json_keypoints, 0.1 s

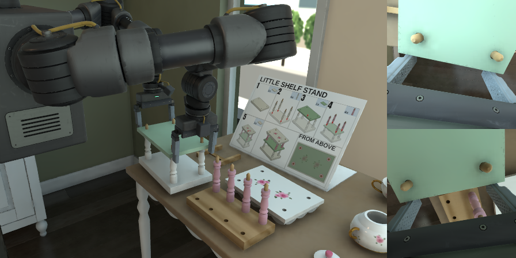R 441 -151 133, 1 11 -99, 100 -10 0, 110. L 466 97 132, -1 -11 -99, -100 10 0, 110. Base. Camera -86 -838 567, 56 73 -38, 80 -60 1
{"right": {"points": [440.6, -164.0, 251.9, 376.8, -145.1, 132.9, 505.9, -157.7, 132.4]}, "left": {"points": [467.0, 110.5, 251.3, 400.9, 103.7, 132.1, 530.3, 91.2, 132.0]}, "base": [0.0, 0.0, 0.000]}

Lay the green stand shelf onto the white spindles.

{"right": {"points": [440.9, -160.9, 249.8, 377.8, -140.1, 130.7, 506.8, -152.7, 130.7]}, "left": {"points": [466.1, 106.8, 248.6, 400.0, 97.9, 129.5, 529.4, 85.5, 129.6]}, "base": [-0.1, 0.0, 0.000]}
